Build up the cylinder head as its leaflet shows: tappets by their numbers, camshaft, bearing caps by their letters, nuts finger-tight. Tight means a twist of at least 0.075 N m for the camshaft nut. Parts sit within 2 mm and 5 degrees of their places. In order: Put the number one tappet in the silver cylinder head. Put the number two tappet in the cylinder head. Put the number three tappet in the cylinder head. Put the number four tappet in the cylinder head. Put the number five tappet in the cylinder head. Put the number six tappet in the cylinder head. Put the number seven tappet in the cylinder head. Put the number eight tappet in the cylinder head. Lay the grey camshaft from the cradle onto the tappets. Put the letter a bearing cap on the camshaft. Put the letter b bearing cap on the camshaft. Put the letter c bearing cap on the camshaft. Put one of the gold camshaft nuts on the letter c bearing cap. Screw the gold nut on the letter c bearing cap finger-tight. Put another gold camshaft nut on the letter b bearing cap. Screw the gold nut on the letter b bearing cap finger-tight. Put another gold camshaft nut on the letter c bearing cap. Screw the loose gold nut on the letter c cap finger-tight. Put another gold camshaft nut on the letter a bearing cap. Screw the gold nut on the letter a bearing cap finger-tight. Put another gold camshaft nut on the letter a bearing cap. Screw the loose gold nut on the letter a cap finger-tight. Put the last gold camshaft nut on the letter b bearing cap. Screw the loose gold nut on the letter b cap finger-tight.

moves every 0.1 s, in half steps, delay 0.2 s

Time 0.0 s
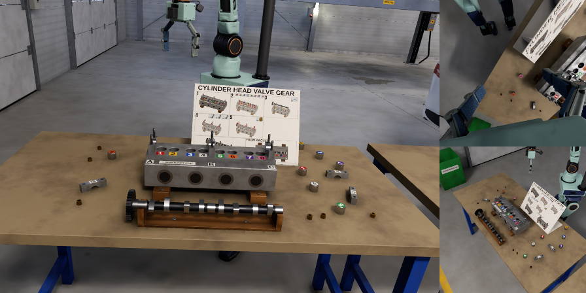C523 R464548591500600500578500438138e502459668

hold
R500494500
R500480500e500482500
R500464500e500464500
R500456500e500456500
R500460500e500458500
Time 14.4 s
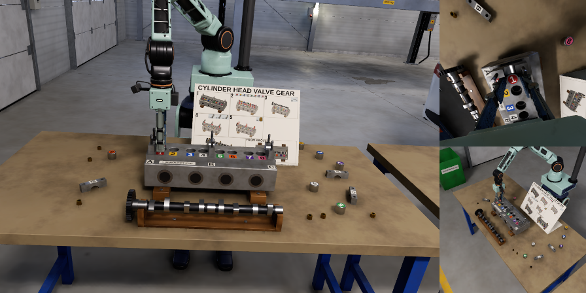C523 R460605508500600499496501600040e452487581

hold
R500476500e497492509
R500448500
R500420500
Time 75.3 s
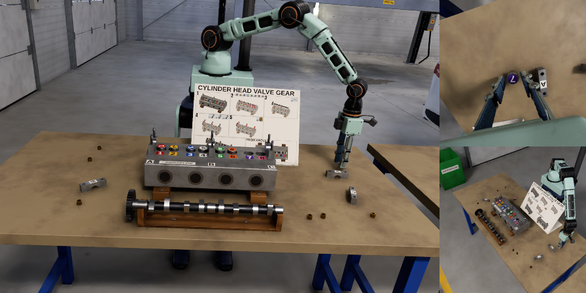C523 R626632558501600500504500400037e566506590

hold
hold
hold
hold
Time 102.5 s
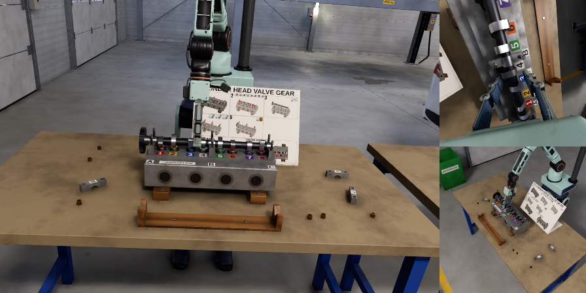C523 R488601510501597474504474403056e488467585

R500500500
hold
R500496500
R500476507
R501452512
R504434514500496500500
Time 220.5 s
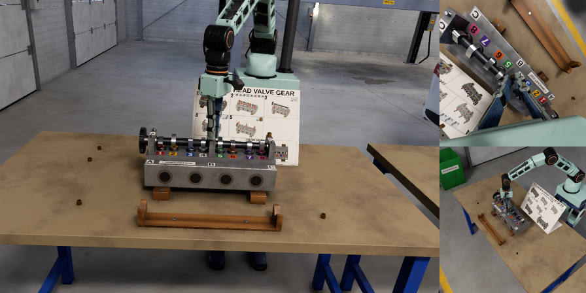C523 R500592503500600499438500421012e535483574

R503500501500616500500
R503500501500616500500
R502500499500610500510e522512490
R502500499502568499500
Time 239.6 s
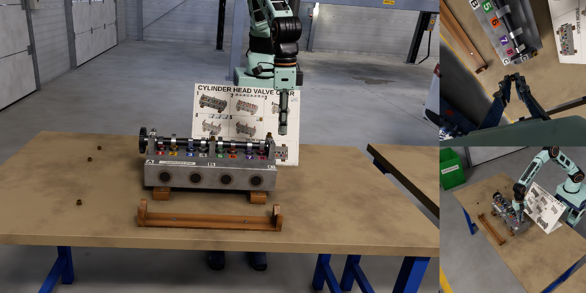C523 R549584503511599499505501600012e523478581

R498520504501492502500
hold
hold
hold
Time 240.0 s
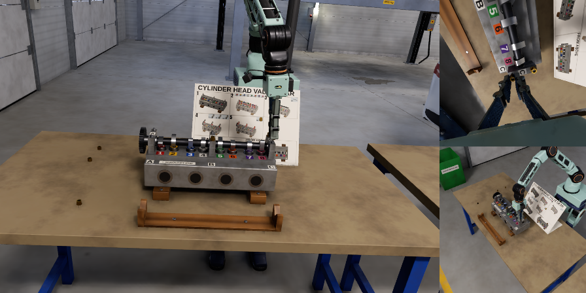C523 R547588505510599501496500600012e521479581

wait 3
R499502498
R499504498
R500508500
R500510500
R500512500
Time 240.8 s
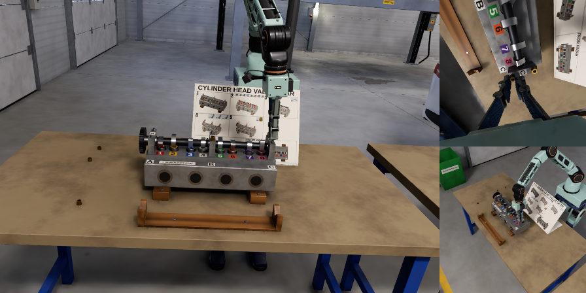C523 R547589504510599501496500600012e521480580

R500508500
hold
hold
R499502498500500500510
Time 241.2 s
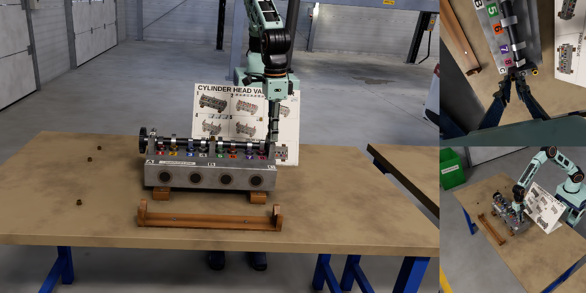C523 R547590505510599501496500600012e521480580

hold
hold
hold
R501500502500494500500
R501498502499468503500
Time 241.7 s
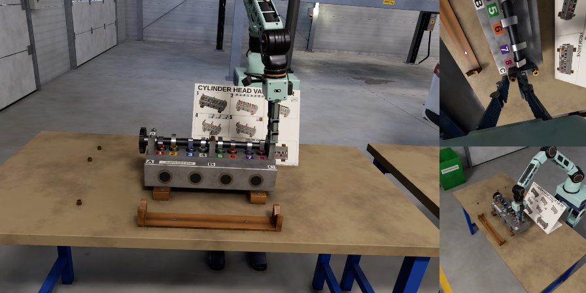C523 R547590504510599501496500600023e521480580

R501498502499442506500
R501498502497430507500
R502500499497430507500
R502500499496432505500
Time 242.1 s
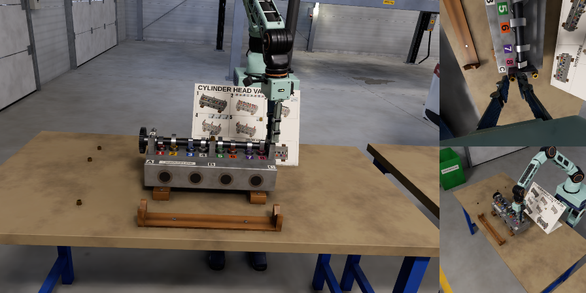C523 R547590505507600502461500592022e521482579

R502500499496432505500
R501500502493430504500e485506503
R501502502495436503485
R500502500497460502500
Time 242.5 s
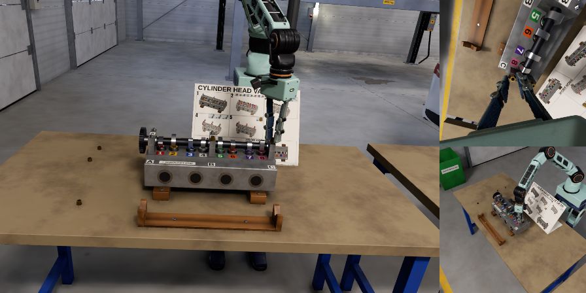C523 R547590504502600502425500566022e519483579

R500500500
hold
hold
hold
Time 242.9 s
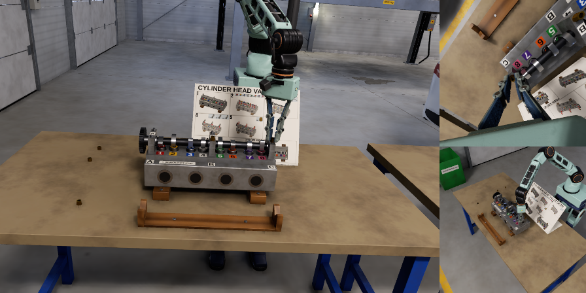C523 R547590505500600500411500546013e518483579

hold
hold
R500500500500546500500
R500500500500594500500
R500500500500612500500
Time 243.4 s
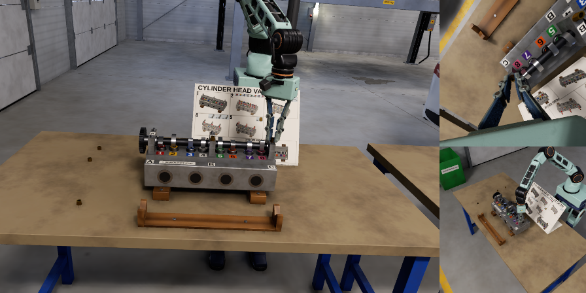C523 R547590505500600500425501566012e519483579

R500500500500610500500
R500500500500610500500
R500500500501612502500
R500500500501612502500
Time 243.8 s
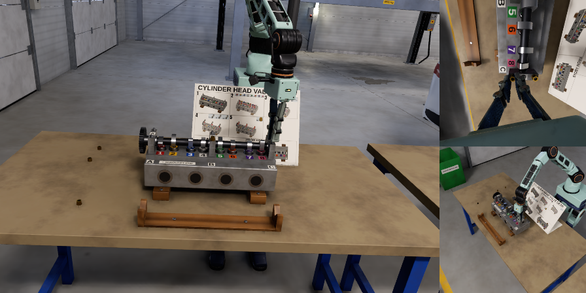C523 R547590505501600499488501599012e526479580

R500500500500612500500
R500500500500612500500
R500500500500614500500e528492498
R500500500500610500500
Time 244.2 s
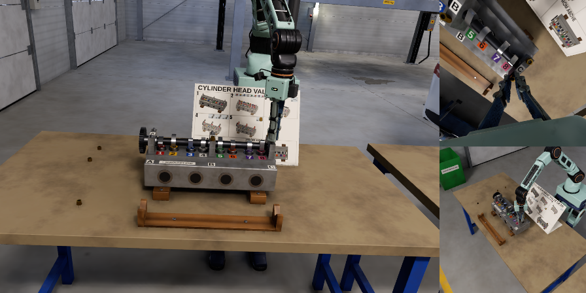C523 R547590505501600499566500575012e534476580

R500500500500614500500
R500500500501614502500
R500500500500612500500
R500500500500612500500
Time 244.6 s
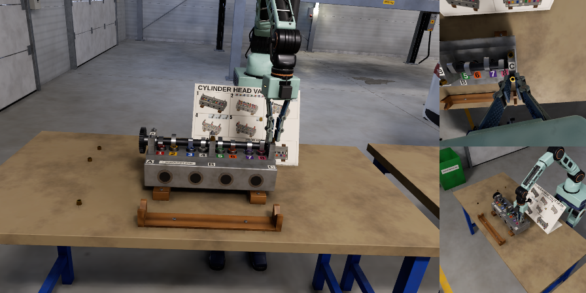C523 R547591505500600500600500501012e540475579

R500500500500612500500
R500500500500612500500
R500500500500612500500
R500500500500612500500
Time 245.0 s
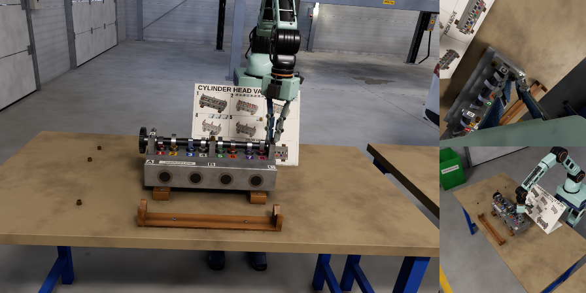C523 R547591505501600500568499427012e547474579

R500500500500612500500
R500498500500612500500
R500498500500612500500e528504498
R500498500501610502500
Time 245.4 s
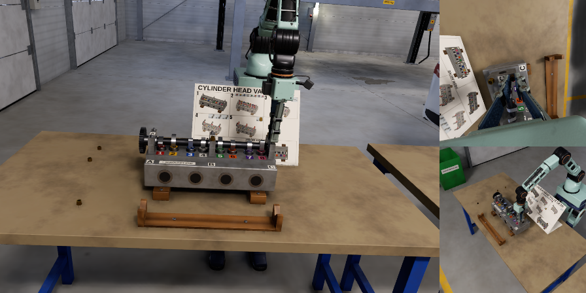C523 R547591505501600500491500400012e555475579

R500498500500612500500
R500498500500612500500
R500498500500612500500
R500498500501610502500
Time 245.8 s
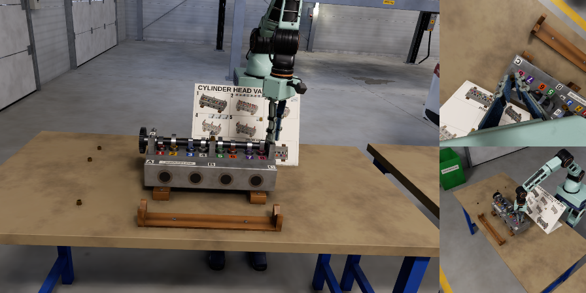C523 R547591505501600500420501440012e561476579

R500498500501604502510
R500498500500564500500
R501500502500522500500
hold
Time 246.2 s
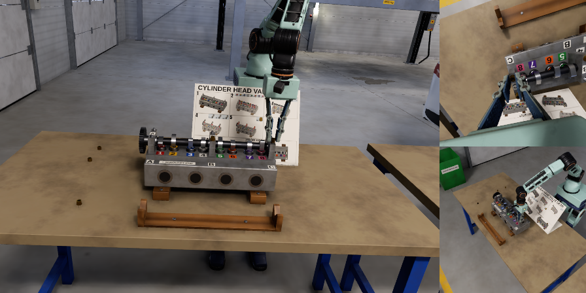C523 R547591505501600500400501505023e567478579

R500502500501492502500
R498502501501452502500
R498500501500408500500
R500500500500386500500
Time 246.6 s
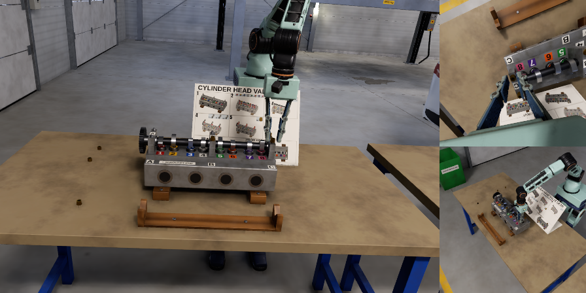C523 R547591505500600500402500482023e567478579

R500500500500384500500
R502500499500382500500e456490503
R498500501500384500500
R498500501501386497500
